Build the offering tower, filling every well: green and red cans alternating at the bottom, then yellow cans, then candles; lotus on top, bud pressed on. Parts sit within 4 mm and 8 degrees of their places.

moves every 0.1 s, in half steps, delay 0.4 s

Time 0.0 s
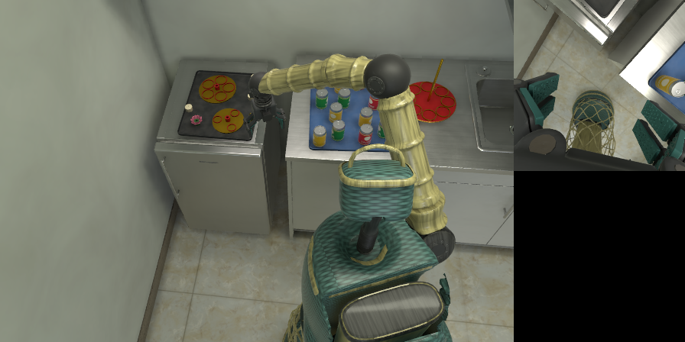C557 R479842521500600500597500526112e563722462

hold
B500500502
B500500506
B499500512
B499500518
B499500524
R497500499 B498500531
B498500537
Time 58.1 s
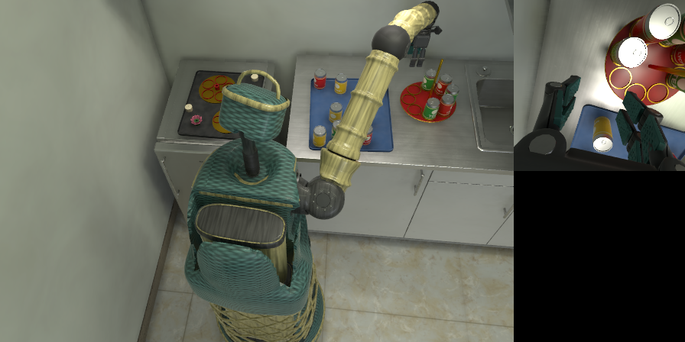C557 R636861623500600500496500400066e582754529

R386506504499474503500
R387506503499474503500
R390508503500474500500
R390506503500474500500e459484500
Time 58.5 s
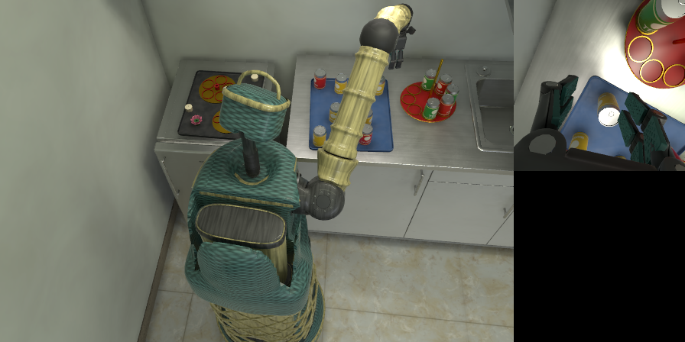C557 R612863624501600500515500401072e571747527

R386506504498474501500e463486500
R388506504499474503500e460488502
R390508503501474502500e456490504
R390508503500474500500e456492504
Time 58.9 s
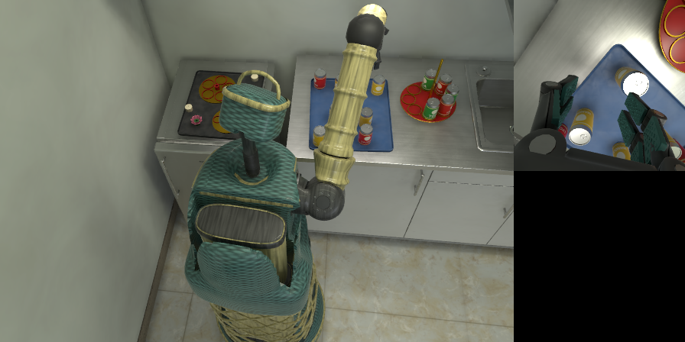C557 R588864625501600500535500406072e560742528

R387506503500478500500
R390506503500484500500
R408506503
R429504503499496503500
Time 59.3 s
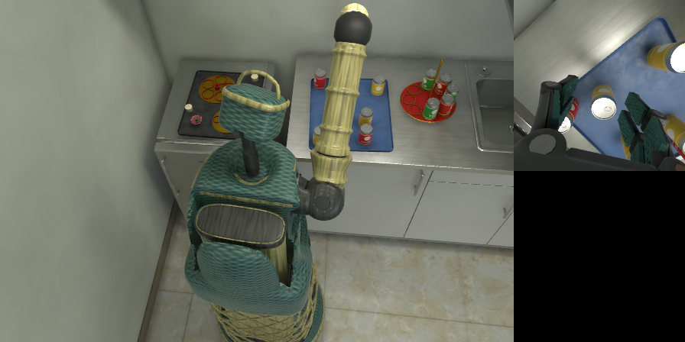C557 R564866626500600500552500415072e551739528

R462502502
hold
R500500500
hold
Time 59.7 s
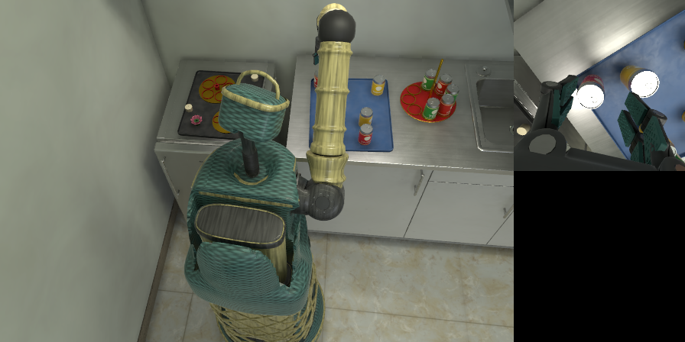C557 R544867626501600500560500420072e539738530

R500502500
R500518500
R501536497
R499548498
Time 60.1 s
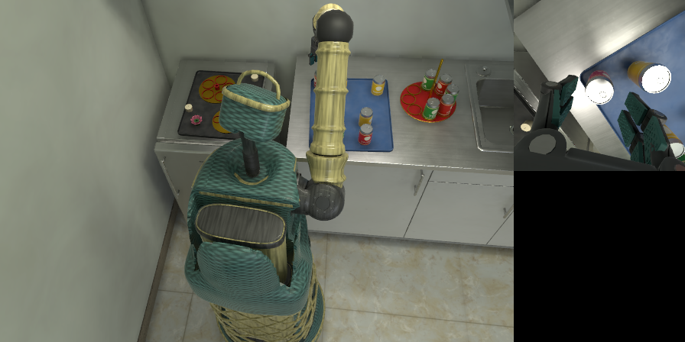C557 R539868627500600500561500421072e537738530

R500548500
R499536498
R499520498502500499460
R499510498502500499460
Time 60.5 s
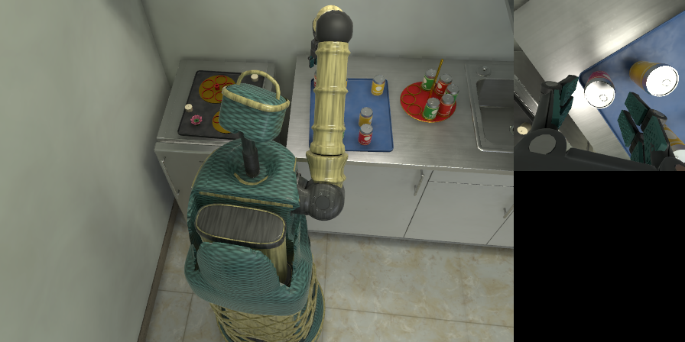C557 R539873626500600500561500421072e537740532

R499506498500500500460
R500502500500500500460
R500502500500500500490
R500502500500500500490
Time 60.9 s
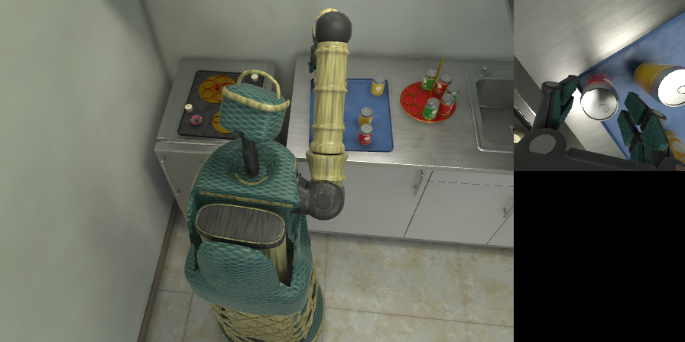C557 R539880626500600500561500421064e537743535

R500502500500500500490
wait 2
R500478500
R500450500
R497416499
R499396498e504458457
R508396498e511460457
